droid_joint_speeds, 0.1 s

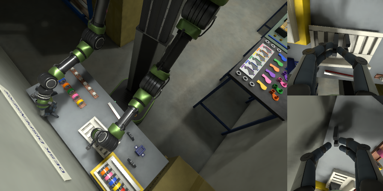R joints 6 18 68 20 -40 153, 668 -252 923, 14 3 -99, -97 -19 -14, 18, tips 0 -18 146, 12 17 147, -12 17 147. L joints -4 33 47 40 -84 77, 647 108 933, 5 0 -100, -18 -98 -1, 7, tips 0 12 145, 12 -12 146, -12 -12 147. Torso joints 806. Base. Camera 740 271 1916, -45 -10 -89, -51 84 17

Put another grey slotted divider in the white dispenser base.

[0.00, 0.03, -0.19, 0.07, 0.15, -0.09, 0.86, 0.000, 0.000, 0.000, 0.000, 0.000, 0.000, 0.000, 0.000, 0.000, -0.02, 0.10, -0.24, -0.03, 0.09, -0.03, 1.00, 0.000, 0.000, 0.000, 0.000, 0.000, 0.000, 0.000, 0.000, 0.000, 0.000, 0.000, 0.000, 0.00]
